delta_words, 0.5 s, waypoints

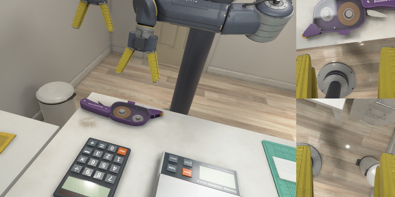R -190 276 755, -2 94 -34, -100 -1 3, 110. L 1 364 577, -7 97 -25, -97 0 26, 110. Camera 468, 7 62 78, 99 -11 0

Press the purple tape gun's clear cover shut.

done
